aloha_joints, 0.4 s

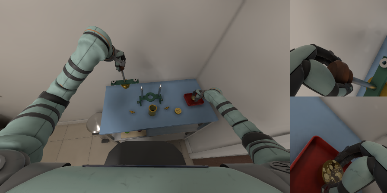R joints 20 43 -22 74 51 -53 31, 520 -395 37, -1 0 -100, 100 -4 0, 44, tips 13 9 104, 20 66 105, 6 66 105. L joints 54 35 -27 118 84 -132 88, 487 124 366, 10 6 -99, -97 23 -9, 27, tips 12 -19 104, 20 -59 105, 5 -58 105. Torso joints 345. Base. Camera 87 -1 684, 57 0 -82, 1 -100 0
[0.938, 0.609, -0.471, 2.067, 1.463, -2.305, 1.541, 0.34, 0.012, -0.019, 0.104, 0.020, -0.059, 0.105, 0.005, -0.058, 0.105, 0.356, 0.755, -0.379, 1.293, 0.888, -0.918, 0.541, 0.55, 0.013, 0.009, 0.104, 0.020, 0.066, 0.105, 0.006, 0.066, 0.105, 0.345, 0.000, 0.000, 0.000]

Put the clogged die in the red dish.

[0.944, 0.612, -0.471, 2.068, 1.473, -2.311, 1.549, 0.16, 0.013, -0.029, 0.103, 0.020, -0.053, 0.103, 0.005, -0.054, 0.103, 0.357, 0.732, -0.391, 1.243, 0.865, -0.866, 0.511, 0.37, 0.013, 0.018, 0.104, 0.019, 0.060, 0.104, 0.006, 0.061, 0.105, 0.345, 0.000, 0.000, 0.000]
